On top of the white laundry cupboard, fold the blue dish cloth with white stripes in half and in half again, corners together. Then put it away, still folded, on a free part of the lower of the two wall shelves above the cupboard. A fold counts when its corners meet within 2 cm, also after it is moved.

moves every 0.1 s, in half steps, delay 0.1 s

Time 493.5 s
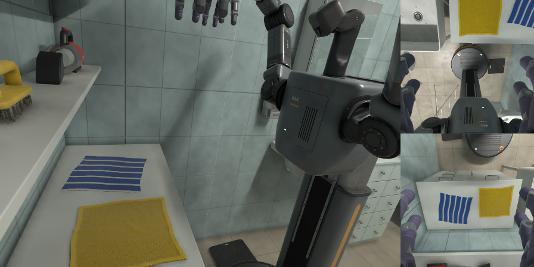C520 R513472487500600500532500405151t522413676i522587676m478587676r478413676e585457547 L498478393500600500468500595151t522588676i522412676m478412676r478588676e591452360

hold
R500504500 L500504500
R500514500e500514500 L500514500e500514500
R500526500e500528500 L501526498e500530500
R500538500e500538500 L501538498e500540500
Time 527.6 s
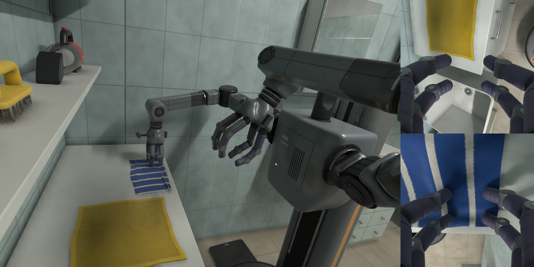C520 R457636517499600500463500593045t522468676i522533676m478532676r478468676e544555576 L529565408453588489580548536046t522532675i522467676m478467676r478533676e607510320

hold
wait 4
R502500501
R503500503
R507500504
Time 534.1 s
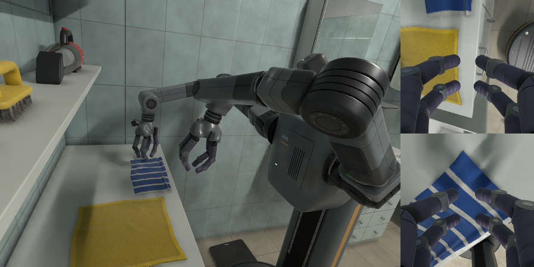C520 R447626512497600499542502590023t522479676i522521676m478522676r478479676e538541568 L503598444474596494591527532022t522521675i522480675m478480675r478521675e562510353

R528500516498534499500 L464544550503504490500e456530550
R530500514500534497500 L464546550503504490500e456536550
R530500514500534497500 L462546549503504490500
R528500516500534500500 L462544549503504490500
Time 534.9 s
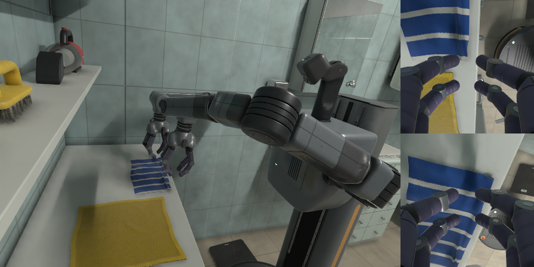C520 R459626519497600499583503556023t522479676i522521676m478522676r478479676e549566579 L487618466490599497595510528023t522521676i522479676m478479676r478521676e542528377

R530502517501534498500 L465542546505502491500
R519498511501522498500 L479526529503502497500
L492508509
L500500500502500501500
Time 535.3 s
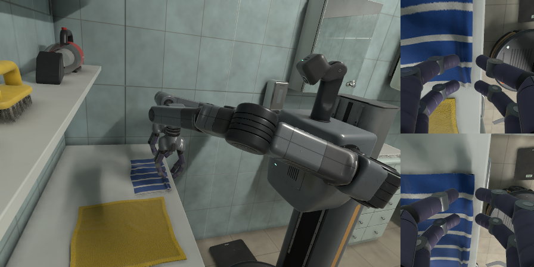C520 R465627522497600499593503537023t522479676i522521676m478522676r478479676e554583579 L480626475497600498596503526023t522521676i522479676m478479676r478521676e538539388

L501500496
R500504500 L500502497
R501526498500504500500 L500524497
R503548497500508500500 L504548495
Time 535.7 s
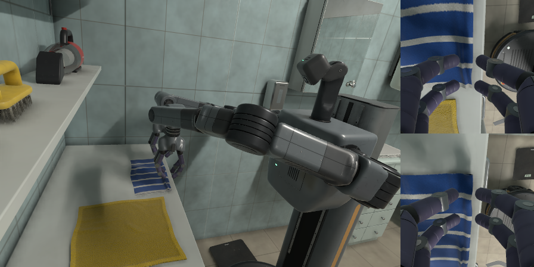C520 R465627522498600499593502537023t522479676i522521676m478522676r478479676e554583579 L480627475497600499596503526023t522521676i522479676m478479676r478521676e538539388

R500550497 L504550495e496512502
R498536499 L500536497e497508503
R501518498 L500518500
R501506498 L502506501
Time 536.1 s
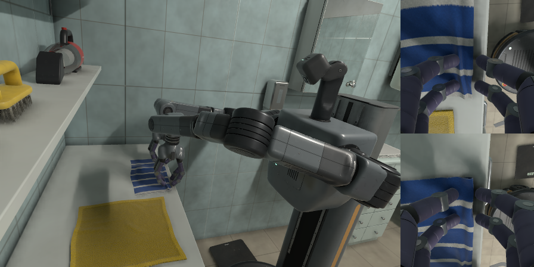C520 R465636522498600499594502533023t522479676i522521676m478522676r478479676e555586578 L480636474497600499596503527023t522521676i522479676m478479676r478521676e537542388

L500504500t500501500
R500504500500500500500
hold
Rt500504500i500497500m500497500r500503500 Lt500497500i500503500m500503500r500497500
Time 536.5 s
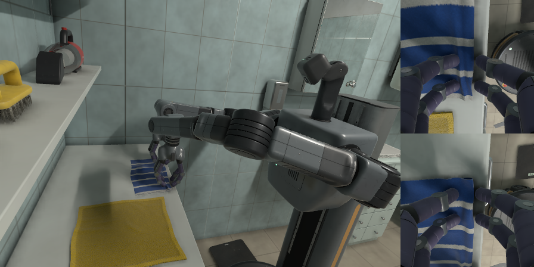C520 R465636521497600500594503533023t522479676i522521676m478522676r478479676e555586578 L480637475497600499596503527023t522521676i522479676m478479676r478521676e536543388

R498504499t500505500i500495500m500496500r500505500 L498504499t500496500i500505500m500505500r500496500
R496504499t500506500m500496500 L494504498t500495500r500496500
R494504498t500505500i500495500m500496500r500505500 L493504496t500496500i500505500m500505500r500496500
R494504498t500505500i500495500m500496500r500505500 L494502498t500496500i500504500m500504500r500496500
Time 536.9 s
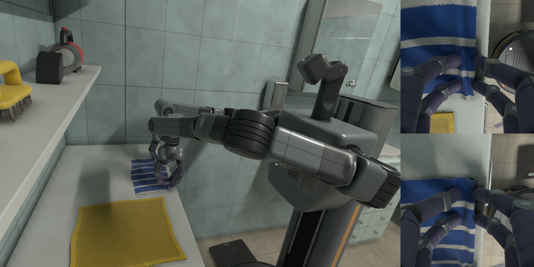C520 R465636521497600500594503533016t522483676i522518676m478519676r478482676e555585578 L480637474497600499596503527017t522518676i522482676m478482676r478519676e536543388

R494504498t500505500i500495500m500496500r500504500 L494502498t500496500i500504500m500504500r500496500
R493504499t500505500i500495500m500496500r500504500 L493504499t500496500i500504500m500504500r500496500
R493504499t500505500i500495500m500496500r500504500 L491504498t500495500i500504500m500504500r500495500
R494504498t500505500i500494500m500495500r500504501 L493504496t500495500i500504500m500504500
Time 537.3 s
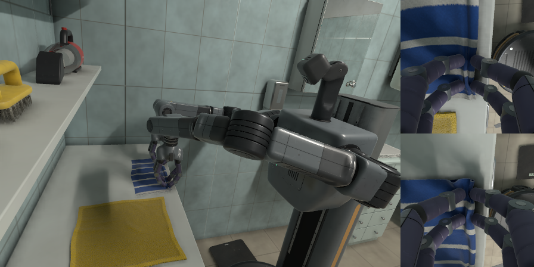C520 R463636521497600500594503533004t522490676i522513676m478514676r478488675e553583578 L478637474497600499596503527006t522513676i522487676m478488675r478514676e536543389

R494504498t500505500i500494500m500495500r500504501 L494504498t500495500i500504500m500504500r500495500
Rt500506500i500493499m500494500r500505500 Lt500496500i500504500m500504500r500495500
Ri500492498m500493499r500506499 Lt500495500i500504500m500504500r500495500
Rt500502499i500496498m500497499r500504499 Lt500494500i500505500m500505500r500494500
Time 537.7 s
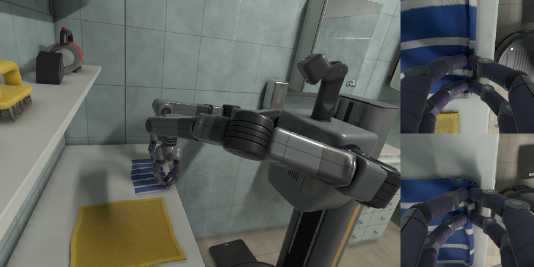C520 R462636520497600500594503533000t522493677i522511678m478513677r478491677e552581578 L478636474497600499596503527000t522508676i522491676m478492676r478510676e536544389

Rt500512494i500483492m500483493r500515493 Lt500498499i500506500r500493499
Rt500521489i500470484m500470485r500528485 Li500502499m500507499r500492499
Rt500528483i500459475m500460476r500538476 Lt500488495i500514493m500514494r500485493
Rt500528484m500462477r500536478 Lt500479490i500527485m500527485r500472484
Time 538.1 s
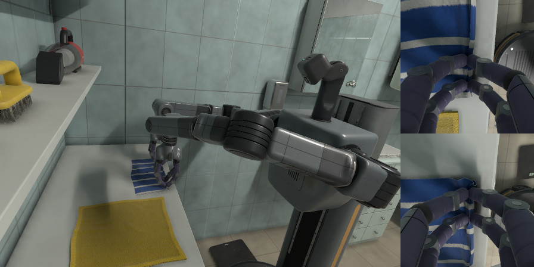C520 R462636520497600499594503533000t522494677i522510677m478511677r478493676e552581578 L477636474497600499596503527000t522507677i522492677m478492677r478509678e536544389

Lt500472485i500537477m500537476r500461475
Ri500462477
hold
Lr500464477
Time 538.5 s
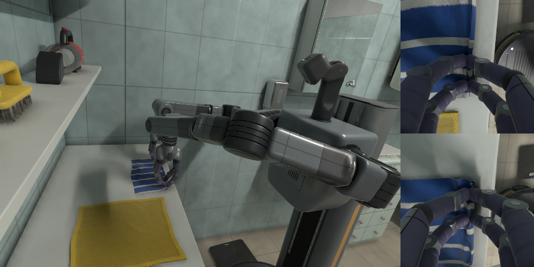C520 R462636520497600500594503533000t522497676i522509677m478511677r478494676e552581578 L477636474497600499596503527000t522504676i522492677m478495676r478507677e536544389

L498504499
R499500502 L498500499
R499496502 L498494499
R502492501i500461476 L500490500
R504488501 L502490501
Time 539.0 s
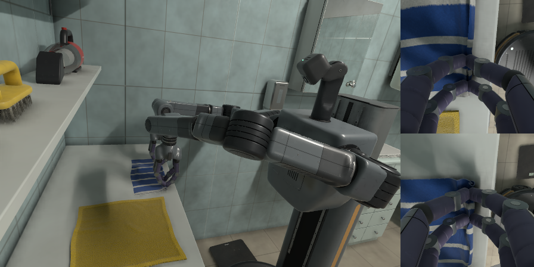C520 R462636520497600500594503533000t522497676i522509677m478511677r478494676e552581578 L477636474497600499596503527000t522504676i522492677m478495676r478507677e536543389

R509490502 L506492502
R513494503t500525485 L507494501
R513498503 L507496501
R510500503 L504498501
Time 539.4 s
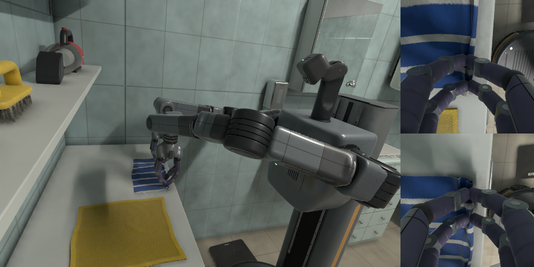C520 R464634521497600499594503533000t522497676i522509677m478511677r478494676e554584578 L478634474497600499596503526000t522504676i522492677m478495676r478507677e537542388

R506500502 L503500500m500534478
R503500500
hold
hold
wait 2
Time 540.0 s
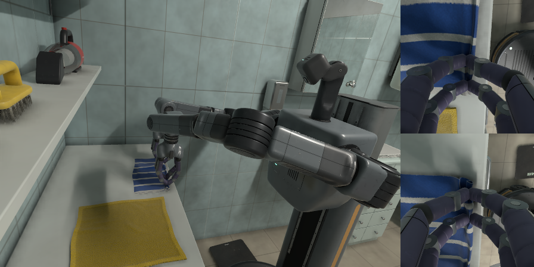C520 R465634522497600500594503533000t522497676i522509677m478511677r478494676e555586578 L479634474497600499596503526000t522504676i522492677m478495676r478507677e537542388

L502500501
L500502503
hold
L500500500
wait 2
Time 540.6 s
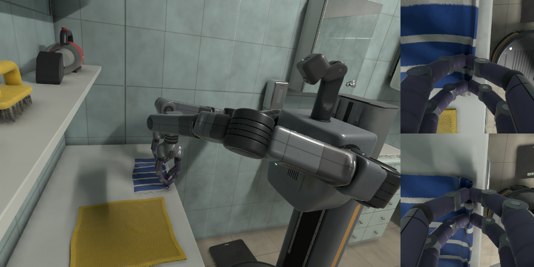C520 R465634522497600500594503533000t522497676i522509677m478511677r478494676e555586578 L479634474497600499596503526000t522504676i522492677m478495676r478507677e537542388

L501496498t500481488i500531482m500527483r500471482
L501494498t500499496i500510493m500507494r500491493
L498492499500502500500t500513499i500489499m500486500r500512499
L497494497499504502500t500515500i500483500m500481501r500517500
L498498496499504502500t500516501
